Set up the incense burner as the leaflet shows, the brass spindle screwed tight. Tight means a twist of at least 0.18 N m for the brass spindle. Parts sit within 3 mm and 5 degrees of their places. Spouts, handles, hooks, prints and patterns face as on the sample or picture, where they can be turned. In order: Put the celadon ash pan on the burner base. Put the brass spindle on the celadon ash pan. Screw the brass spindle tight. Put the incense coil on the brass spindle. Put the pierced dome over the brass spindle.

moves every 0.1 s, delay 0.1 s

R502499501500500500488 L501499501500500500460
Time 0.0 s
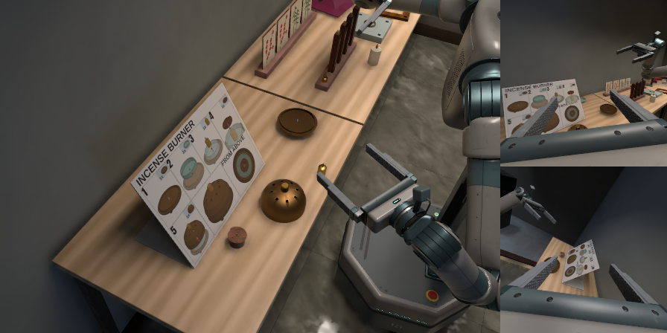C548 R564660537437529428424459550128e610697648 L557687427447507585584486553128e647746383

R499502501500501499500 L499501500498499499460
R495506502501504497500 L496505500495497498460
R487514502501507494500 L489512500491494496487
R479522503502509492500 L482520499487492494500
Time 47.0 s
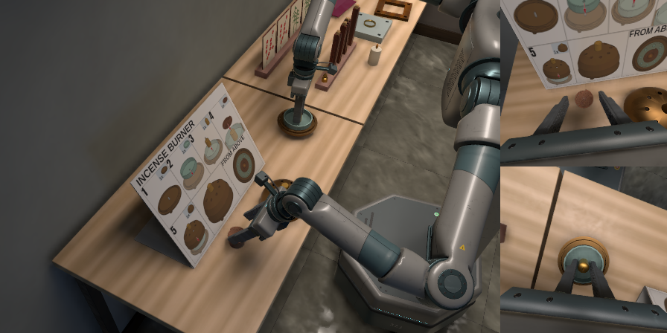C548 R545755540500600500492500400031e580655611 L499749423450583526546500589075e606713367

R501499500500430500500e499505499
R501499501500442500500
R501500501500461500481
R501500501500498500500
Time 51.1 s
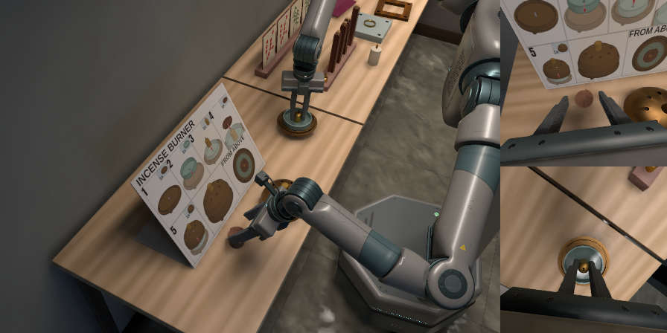C548 R545756540500600500600500497025e579639600 L499749423450583526546500589075e606713367

R502507501500511499500
R502507501500513500500
R502507501500510500500
hold
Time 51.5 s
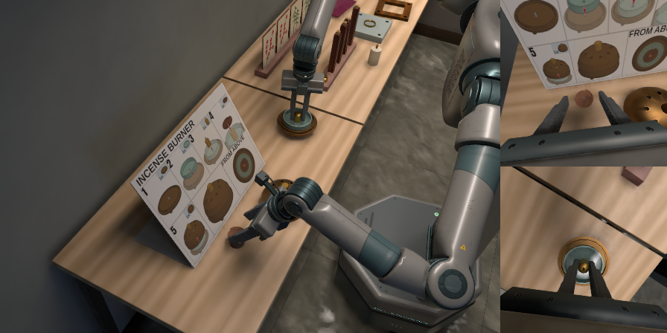C548 R545756539500600500599500486025e579639600 L499749423450583526546500589075e606713367

hold
hold
hold
R502506502500478499510
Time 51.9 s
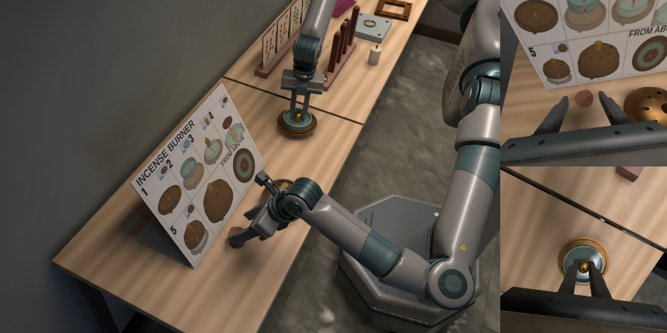C548 R545756539500600500599500483025e579638600 L499749423450583526546500589075e606714367

R502505502500455499507
R502504501500437500500
R501498500500430501500
R502496500500428501500
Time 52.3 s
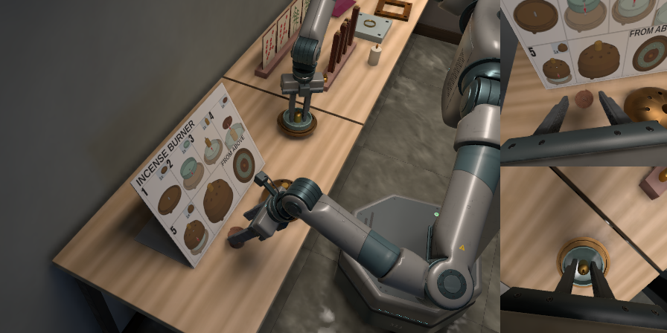C548 R545757540501600500596499529032e579643603 L499749423450583526546500589075e606713367

R502496500500428500500e500511507
R501497501500428500500e500511507
R501498501500427500500
R501497500500427500500
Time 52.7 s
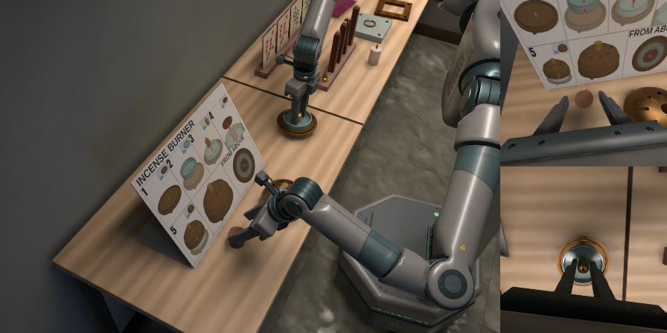C548 R545756540500600500545500589032e579646605 L499749423450583526546500589075e606713367

R501497500500427500500
R502497500500428500500e500509505
R501498501500428500500
R501498501500427500500
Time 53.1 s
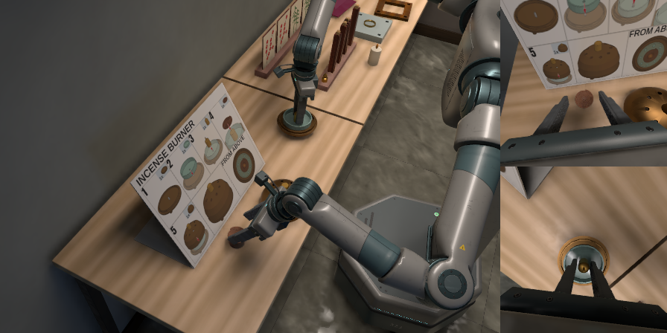C548 R546756540500600500466500594032e579649607 L499749423450583526546500589075e606713367

R501499501499427500500e500509504
R501499501499427500500
R501499501500428500500
R501499500500428500500
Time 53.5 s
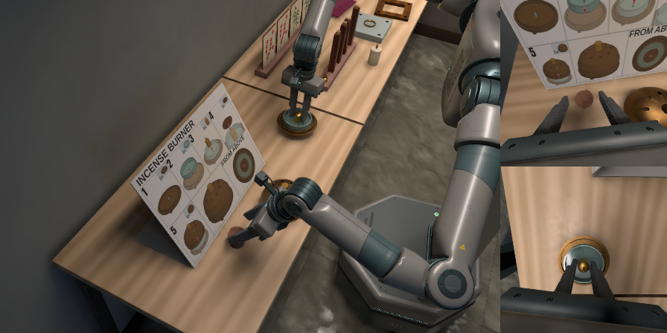C548 R545755540500600500408500539032e580651609 L499749423450583526546500589075e606713367

R501499500500427500500
R501500501500427500500e500506502
R502500501500427500500
R502499500500428500500
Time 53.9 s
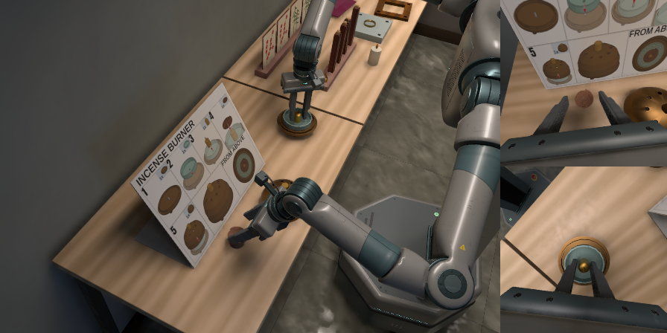C548 R545756540500600500408500460032e580654610 L499749423450583526546500589075e606713367

R502499500500428500500
R501499500500427500500
R501499501500427500500e499506499
R501499501500427500500
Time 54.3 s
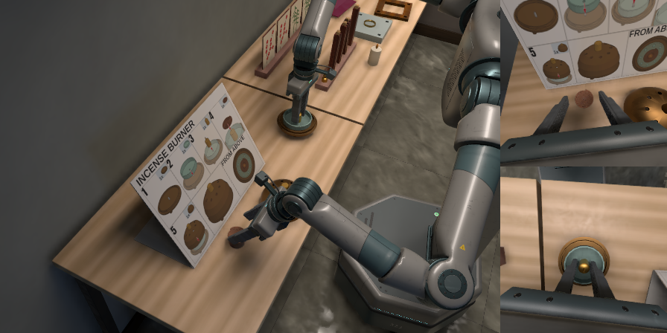C548 R546755540500600500466500406032e580656611 L499749423450583526546500589075e606713367

R501499500500430500500
R501499500500442500500
R501500501500462500481
R501500501500499500500
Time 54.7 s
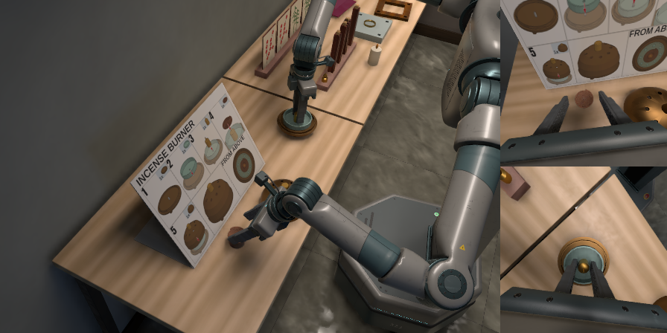C548 R545755540500600500537500407032e580657611 L499749423450583526546500589075e606714367

R501500501500534500500e499497497
R501500501500558500500
R501501501500569500500
R501502500500573500500
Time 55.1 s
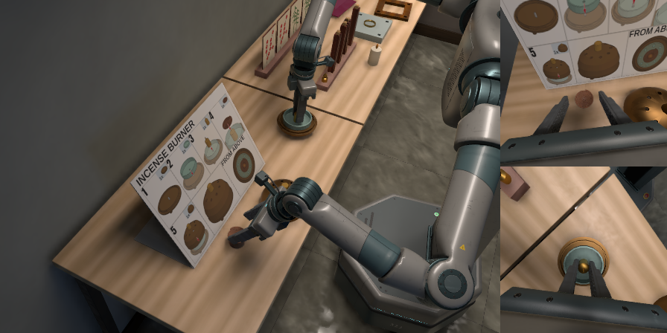C548 R545755540500600500505500400025e580656611 L499749423450583526546500589075e606713367

R501502500500574500500e499498497
R502503500500575500500
R502504501500575500500
R502504501500575500500e499496496
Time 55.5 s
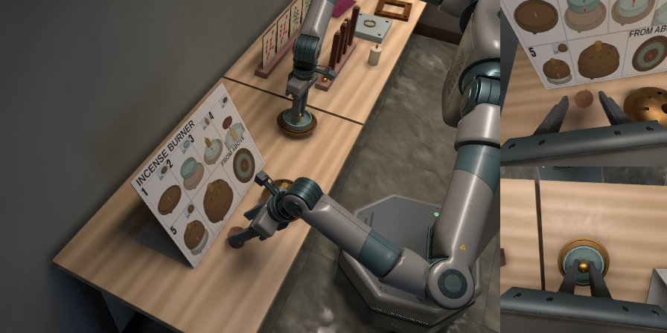C548 R545756539500600500422500437025e580655610 L499749423450583526546500589075e606713367

R501505502500574500500
R501506501500575500500
R501506501500575500500
R502506501500575500500e498498494
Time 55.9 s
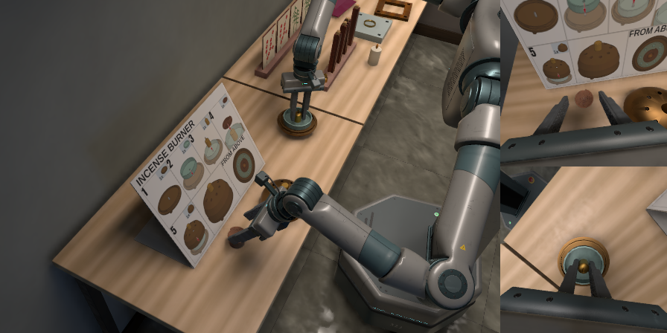C548 R545756539500600500400500505025e580653609 L499749423450583526546500589075e606714367

R502506502500575500500e498497494
R502506502500575500500e498496493
R502506502500575500500
R502506502500575500500
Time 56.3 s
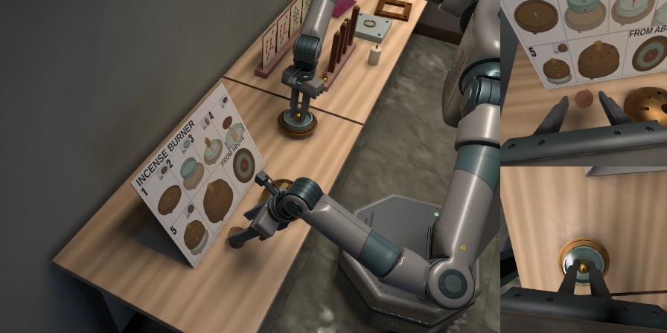C548 R545756539500600500437500578025e579650608 L499749423450583526546500589075e606714367

R502506501500575500500
R502505501500575500500e498495492
R502505501500575499500e498493491
R502505501500575499500e498494491
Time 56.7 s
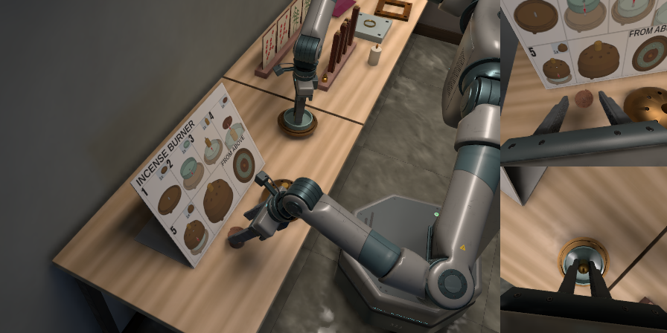C548 R545756540499600500516500599025e579647606 L499749423450583526546500589075e606714367

R502505501500575499500e498494491
R502505501500574500500
R502505502500575500500
R502505501500575500500
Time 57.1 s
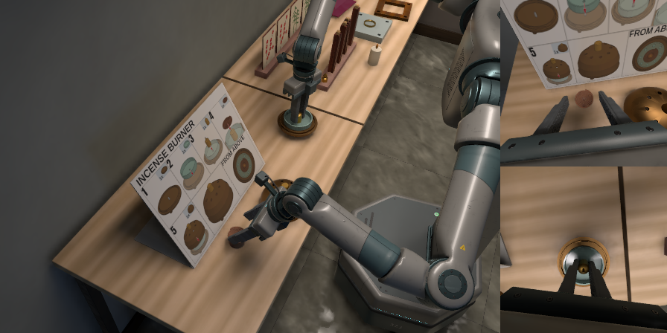C548 R545756540500600500584500555025e579644604 L499749423450583526546500589075e606713367

R502504501500571500500
R502504501500552500500
hold
hold
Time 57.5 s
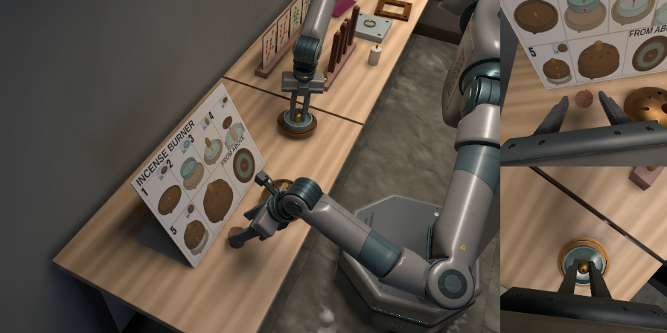C548 R545756540500600500599500484025e579641602 L499749423450583526546500589075e606714367

hold
hold
hold
R502503501500478500510
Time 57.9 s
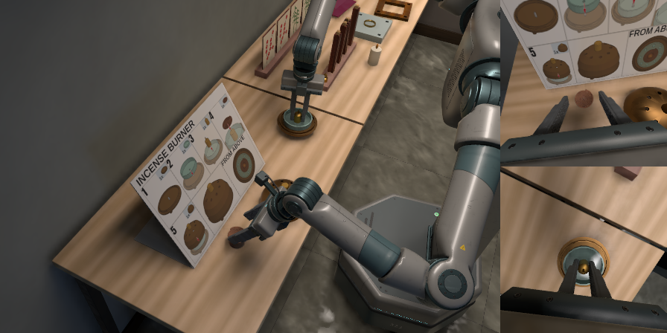C548 R545756540500600500598500481025e579641602 L499749423450583526546500589075e606714367

R502502501500455500507
R502501501500437500500e499511505
R501497501500430500500
R501497501500428500500
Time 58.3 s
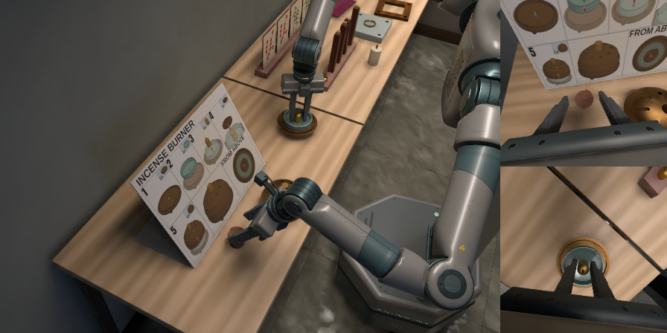C548 R545757540500600500593500537032e579644604 L499749423450583526546500589075e606713367

R501497500500428500500
R501497501500428500500
R501497500500427500500
R501497501500427500500e500509505
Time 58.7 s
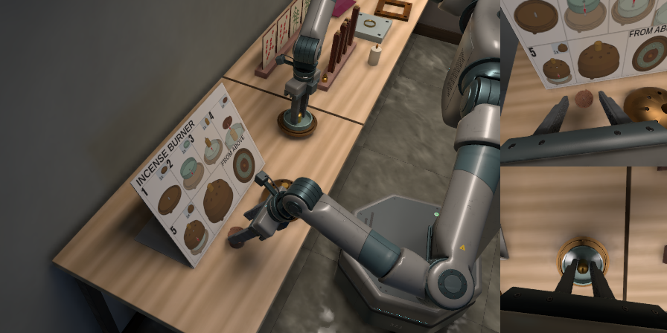C548 R545756540500600500546500589032e579648606 L499749423450583526546500589075e606713367

R501497500500427500500
R501498501500428500500
R501499500499428500500
R501499500499427500500e500510504
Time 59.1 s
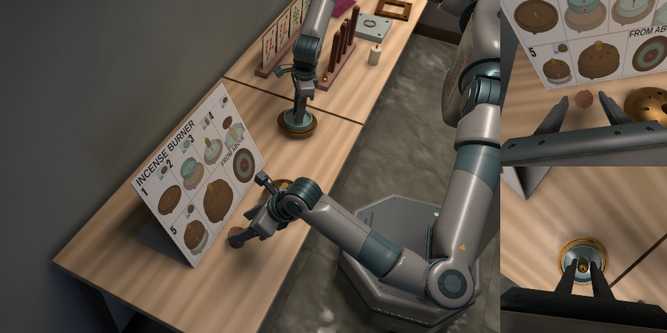C548 R545756540500600500458500591032e579650608 L499749423450583526546500589075e606713367

R501499501499427500500
R501499500500427500500
R501499500500428500500e500506502
R501499501500428500500
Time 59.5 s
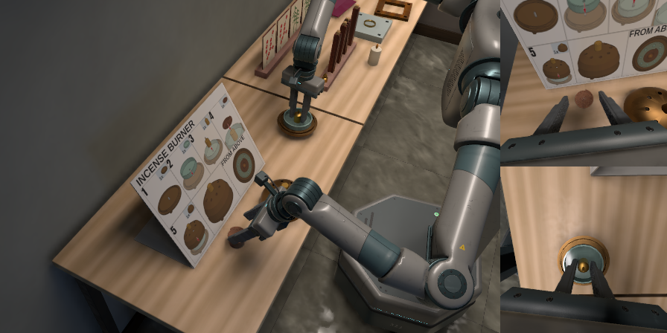C548 R545756540500600500409500541032e580653609 L499749423450583526546500589075e606713367

R501500501500428500500
R502500501500427500500
R502499500500427500500e500507502
R501499501500427500500
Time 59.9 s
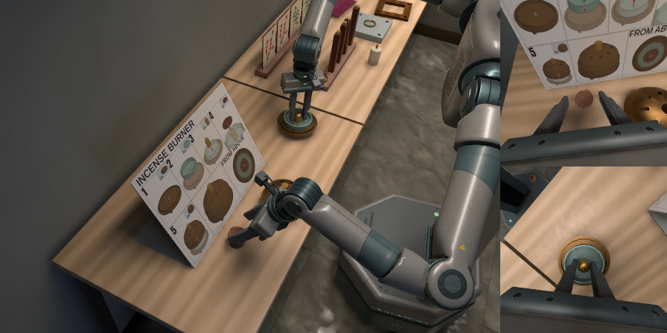C548 R545756540500600500408500462032e580655610 L499749423450583526546500589075e606713367

R501499501500427500500
R501499501500427500500e499505499
R501499500500427500500
R501499500500428500500
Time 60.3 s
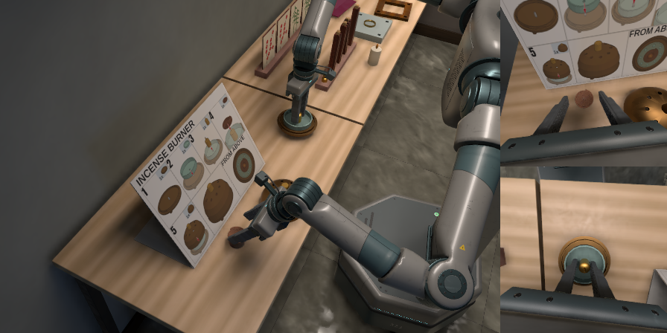C548 R545756540500600500464500407032e580656611 L499749423450583526546500589075e606713367

R502499500500430500500
R502499501500442500500
R501499501500461500481e499502498
R501500500500499500500
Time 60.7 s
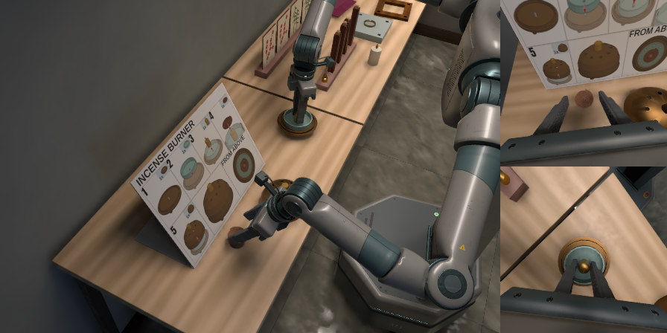C548 R546756540500600500536500407029e580658612 L499749423450583526546500589075e606713367

R501500500500534500500
R501500500500559500500e499497497
R501501501500570500500
R501502501500573500500
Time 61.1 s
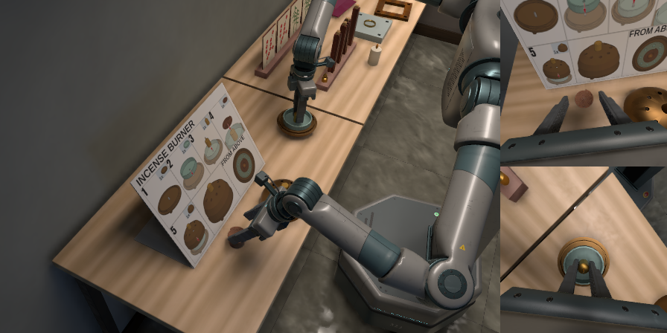C548 R545756540500600500492500400025e580657611 L499749423450583526546500589075e606713367

R501502501500574500500
R501503501500574500500e499498497
R501504501500574500500
R501504501500575500500
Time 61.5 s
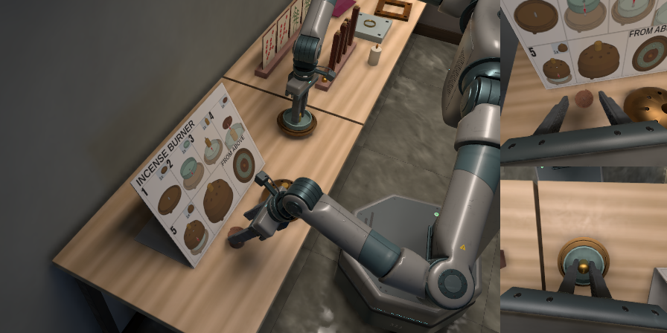C548 R545756540500600500428500430025e580655610 L499749423450583526546500589075e606713367

R502505501500575500500e499499497
R502505501500575500500e499499497
R502506501500575500500e498498494
R502506501500575500500e498498494
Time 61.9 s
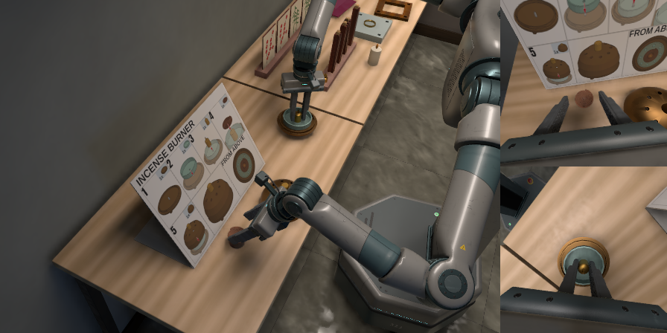C548 R545756540500600500401500517025e580654610 L499749423450583526546500589075e606714367

R502506501500575500500e498498494
R502506502500575500500e499499497
R502505502500575500500e498498494
R501505501500575500500e498498494
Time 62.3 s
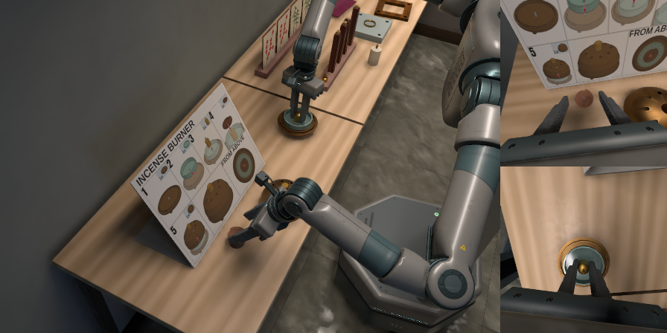C548 R545756540500600500438500579025e579652608 L499749423450583526546500589075e606714367

R501505501500575500500e498498494
R502505501500575500500e498496493
R502505501500575500500e498495492
R502504501500575500500
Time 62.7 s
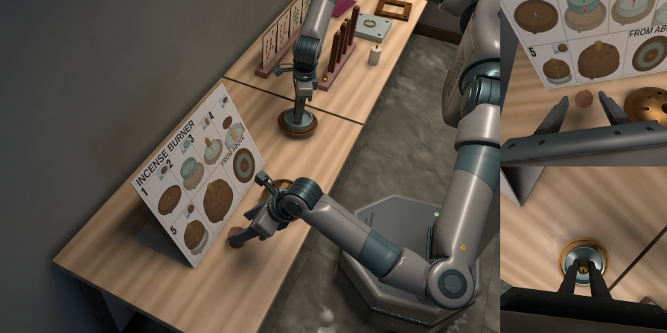C548 R545757540500600500517500599025e579649607 L499749423450583526546500589075e606713367

R502504501500575500500
R502504502500575500500
R502504501500575500500
R502504501500575500500e498493490
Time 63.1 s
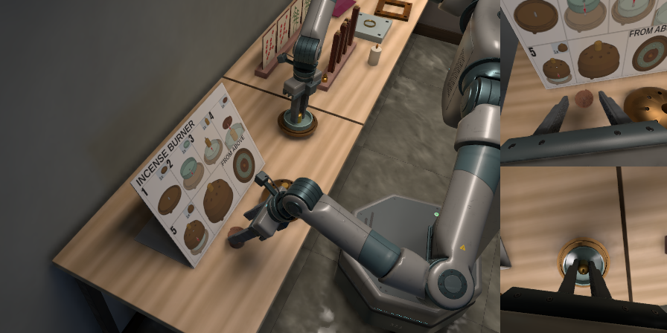C548 R545757540500600500585500553025e579646605 L499749423450583526546500589075e606714367

R502504501500571500500e498493490
R502504501500551500500e498495491
R502504501500529500500
hold
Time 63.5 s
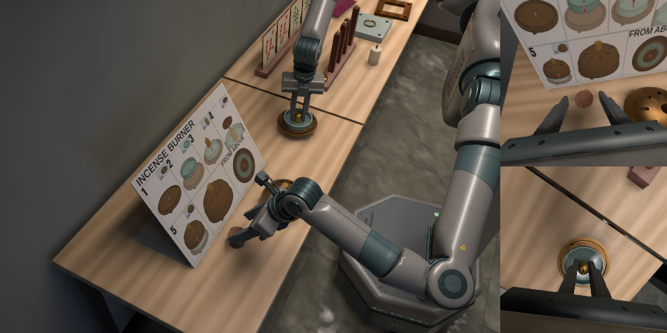C548 R545757540500600500599500485025e579643603 L499749423450583526546500589075e606713367

hold
hold
hold
hold
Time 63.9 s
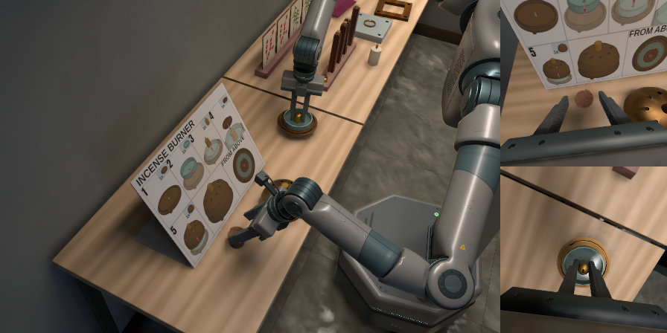C548 R545757540500600500598500479024e579643603 L499749423450583526546500589075e606713367

R501502501500500500510
R501501501500498500507
R501499501500492500500
R501494501500483500500
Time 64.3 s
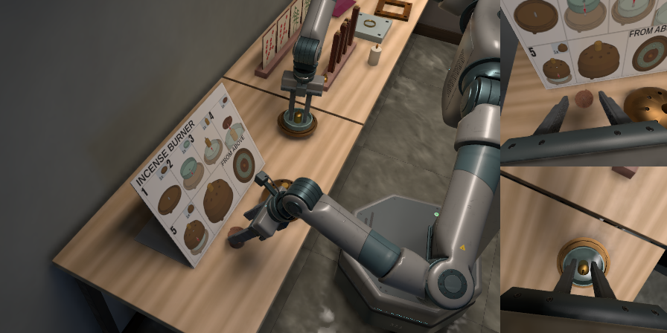C548 R545757540500600500598500481031e579643603 L499749423450583526546500589075e606714367

R502493501500469500500
R502495501500457500500
R501497501500449500500
R501497501500449500500
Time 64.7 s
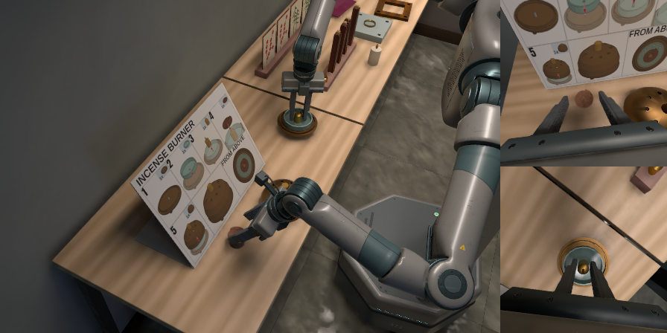C548 R546756540500600500599500515031e579645605 L499749423450583526546500589075e606713367

R501498500500462500500
R501498500
hold
hold
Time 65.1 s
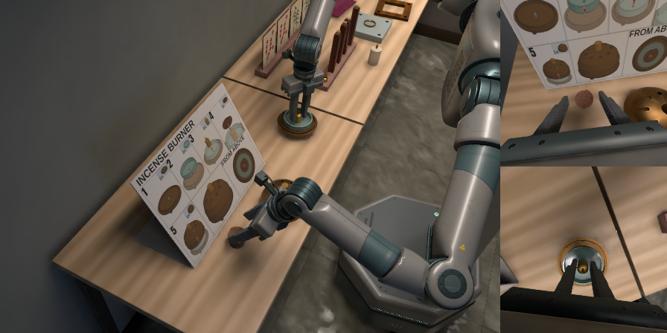C548 R545755540500600501585499552031e579646606 L499749423450583526546500589075e606713367

hold
hold
R501499501499500500481
hold
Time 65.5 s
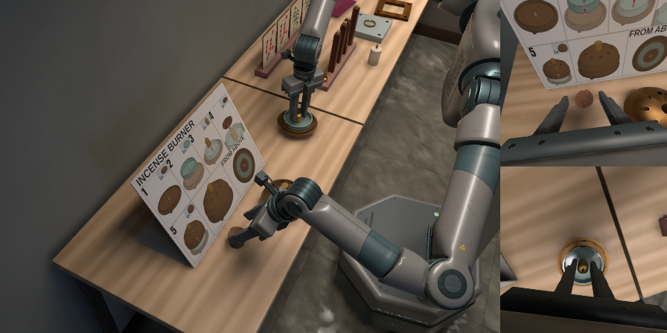C548 R545755540500600500585500553024e579646606 L499749423450583526546500589075e606713367

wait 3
R501500500
R501502500500501500500
R501505500500503500500
R501507500500506500500
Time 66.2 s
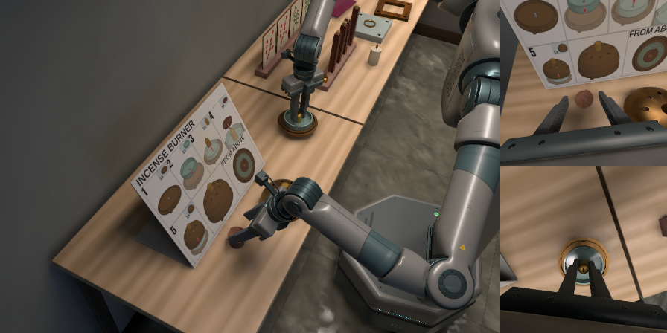C548 R545755540500600500585500552024e579646606 L499749423450583526546500589075e606713367

R502507501500510500500
R502507501500514500500
R502507501500516500500e498501495
R502507501500514500500
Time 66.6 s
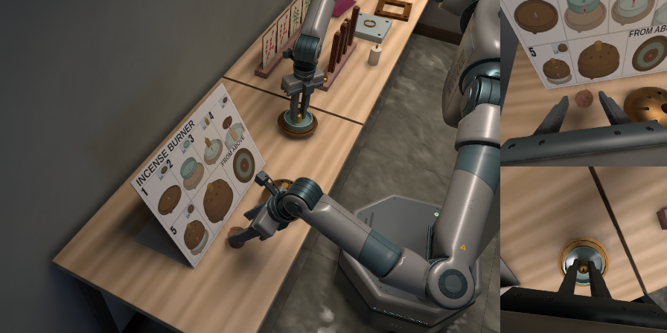C548 R545755540500600500591500542024e579646606 L499749423450583526546500589075e606713367

hold
hold
hold
hold
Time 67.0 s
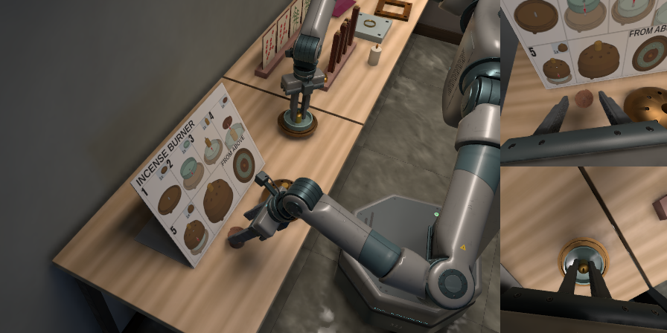C548 R545756539500600500594500535024e579645605 L499749423450583526546500589075e606713367

R502505502500501500514
R502503502
R501502501
hold
hold
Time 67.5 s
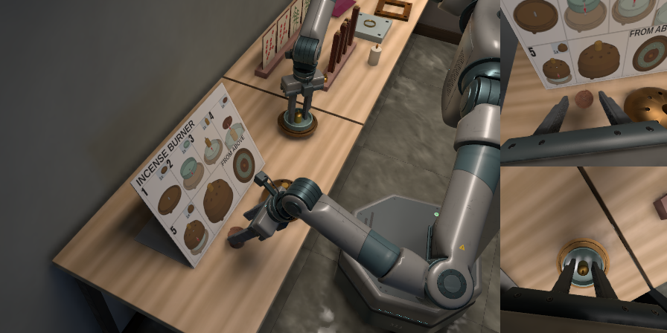C548 R545757540500600500594500535038e579646605 L499749423450583526546500589075e606713367

R502498500
hold
hold
hold
hold
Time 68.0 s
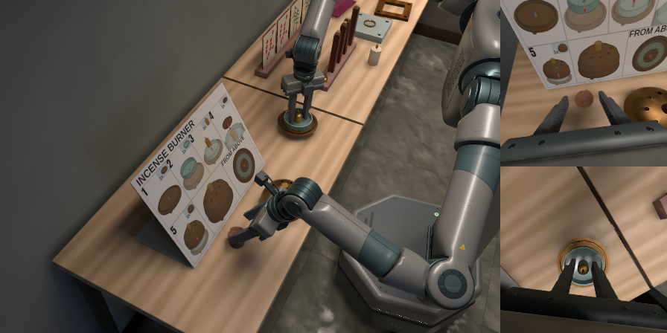C548 R545756540500600500594500534038e579645605 L499749423450583526546500589075e606713367

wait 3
R501500500
hold
hold
R501494500 L500502501
R501489500 L499506502500500499500
R501479501 L497513503499500499500
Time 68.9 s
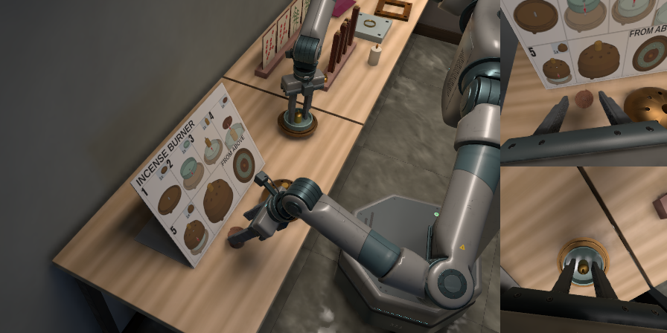C548 R545755539500600500594500534038e579645605 L499750423450583526546500589075e606714367

R502471503500497502500 L495518504499500498500
R504462512499490505500 L495519504499500498500
R506457522498482510500 L496517503499500498488
R508455535498474515500 L497512503
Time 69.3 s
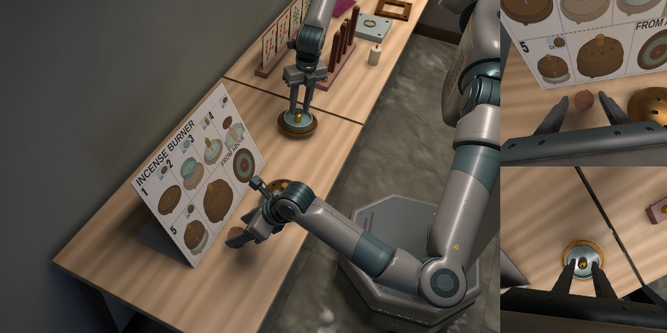C548 R546745542495600499590505543038e583637610 L497756424452584525546499589063e604716370

R510456545499469518500 L499508502499500499489
R512460552501466520500e550472563
R512463555503466521500e556477564
R512465556505466522500e561482563
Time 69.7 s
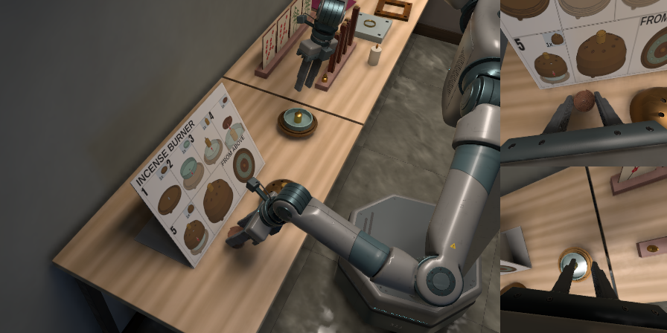C548 R549730560472596493562524575038e599627630 L496757424453585525546500589054e603717371

R512466555507466522500e564489561
R512469553510467522500e565495557
R511472548512468523500e564509556
R510476541514469524500e560521552
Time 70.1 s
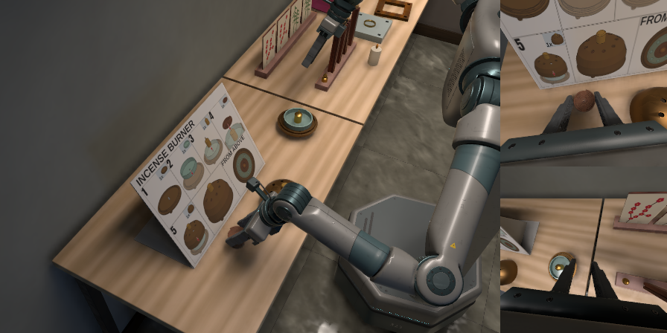C548 R552721575454588489528527592038e620625650 L496757424453585525546500589054e603717371

R508480534515471524500e554526545
R506485526515475521500e544528536
R504489518513481517500e533529528
R503493510509488511500
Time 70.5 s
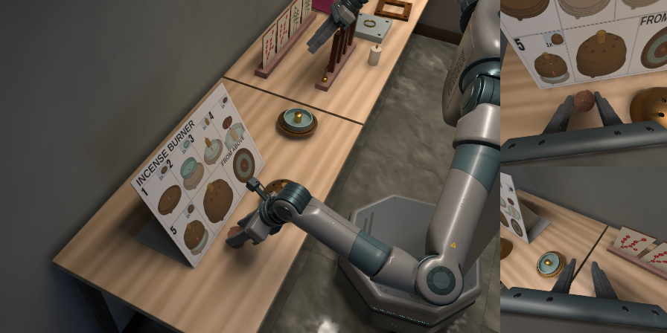C548 R554716585438577486495514599038e635634663 L496757424453585524546500589054e603717371

hold
hold
hold
hold
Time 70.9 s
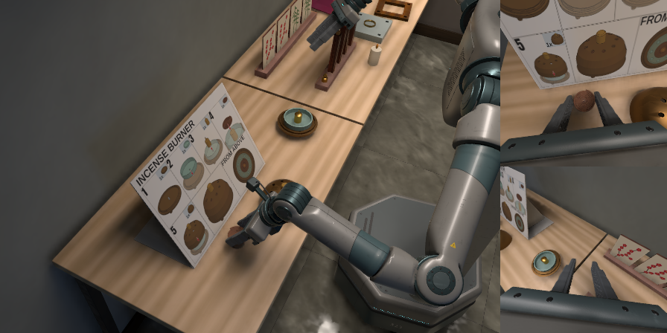C548 R555715586435575486489509599038e638637665 L496757424453585524546500589054e603717371

hold
hold
R500500500
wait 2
L501497501
L501490502
L503480507
R501499501 L507470516
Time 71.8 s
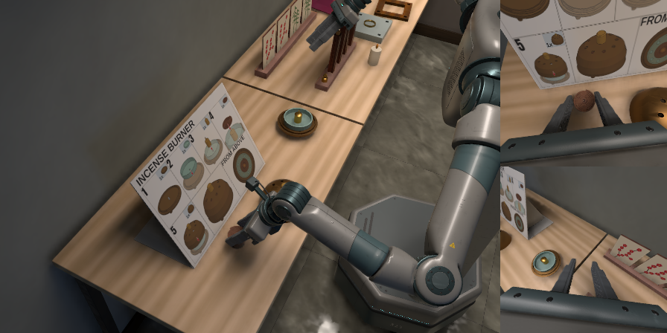C548 R554715586435575486489509599038e638637665 L496756424453585524546500589054e602716370

L514468532
L520473545
L525482556
L527488563e479519524
